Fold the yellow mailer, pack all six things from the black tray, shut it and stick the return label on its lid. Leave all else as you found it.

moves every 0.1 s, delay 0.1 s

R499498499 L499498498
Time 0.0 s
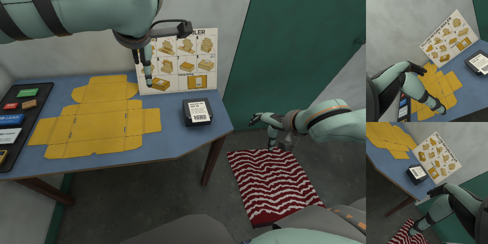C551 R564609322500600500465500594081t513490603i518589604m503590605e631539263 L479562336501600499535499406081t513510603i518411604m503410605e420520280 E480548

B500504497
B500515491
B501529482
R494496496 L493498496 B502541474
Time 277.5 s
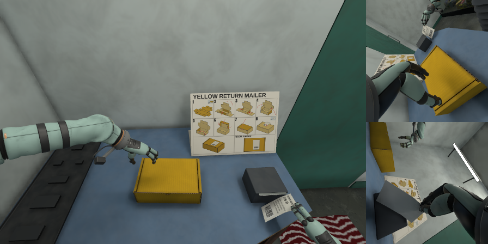C539 R588636309499539592442425532000t514536604i518543605m504544605e572626198 L465625346500599514400501491059t513496605i517425605m503424606e394559290 E500535

hold
hold
R500499498
hold
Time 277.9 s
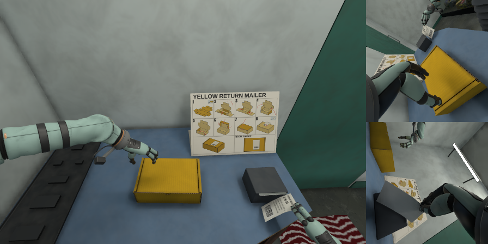C539 R588636309499539592442425532000t514536604i518543605m504544605e572626197 L465625346500599514400501491059t513496605i517425605m503424606e394559290 E500535

hold
R500485497497496506500
R499472496494491511500
R497470497493489512500t504525487i498481489m500493496
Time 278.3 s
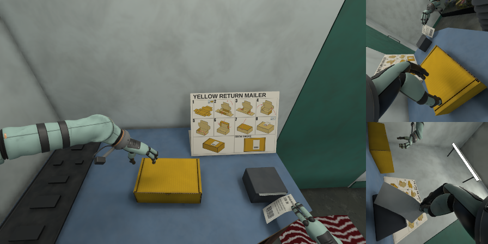C539 R588632308493542590445422532000t514536604i518543605m504544605e579624195 L465625346500599514400501491059t513496605i517425605m503424606e395559290 E500535

R494473499494489512500t504528484i497479487m500492495
R489475503495488512500t505531482i497477486m501491495
R485477508495487511500t506532480i497476485
R481479511495487511500
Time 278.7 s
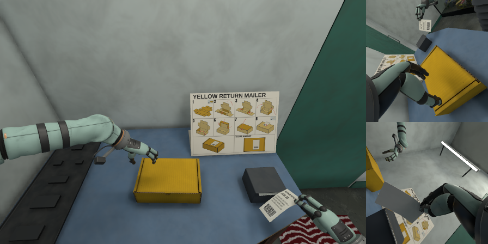C539 R583621308469547582454416531000t514536604i518543605m503544604e593619198 L465625346500599514400501491059t513496605i517425605m503424606e394559290 E500535

R477481514496486511500m500490494e525496523
R475483516497486510500e523498528
R473485518497486509500e518500532
R471487520496487507500t505529483i497478487m502494497e513501536
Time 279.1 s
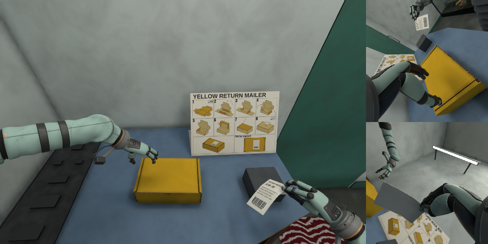C539 R572613315445546570462412528000t514536604i518543605m501543604e603618209 L465625345500599514400501491059t513496605i517425605m503424606e394559290 E500535

R468489521497487505500t505526486i497480489m502496498e509501539
R465492524497487504500t505529483i497478487m502494497
R463494526497488503500t505532480i497476485m502491495
R461495528497488502500
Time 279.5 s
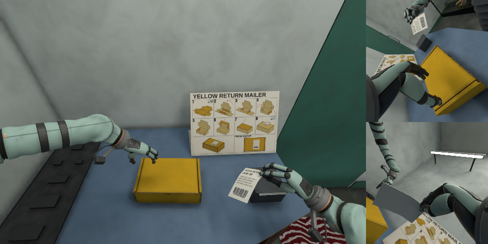C539 R557609325429544555464410525000t514536604i518543605m503544605e605619228 L465625345500599514400501491059t513496605i517425605m503424606e394559290 E500535

R460495529498488502500m501490494
R460496529498488502500t505531481m500489494
R460496528497488502500
R460495527497488502500
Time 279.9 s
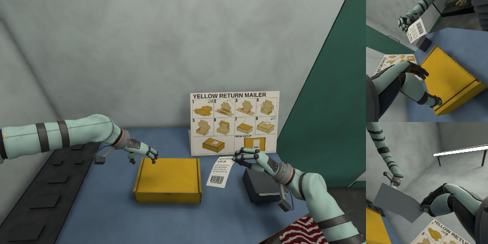C539 R539608337418543538463410522000t514537604i518543605m504544605e599619250 L465625345500599514400501491059t513496605i517425605m503424606e394559289 E500535

R460494525498487501500
R460494523498486500500e469491548
R459494521498485500500e460489547
R458493519497484500500e456484546
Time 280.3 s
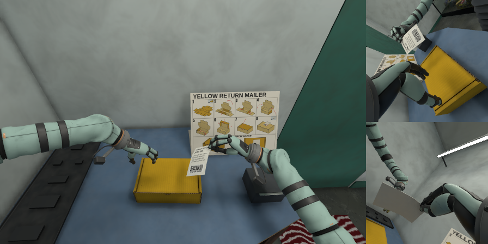C539 R520606348411542518460410517000t514537604i518543605m504544605e585615271 L465625345500599514400501491059t513496605i517425605m503424606e394558289 E500535

R458492518497483500500e452477545
R458492517497483500500e451468546
R462492515498484499500
R477495508499490499500
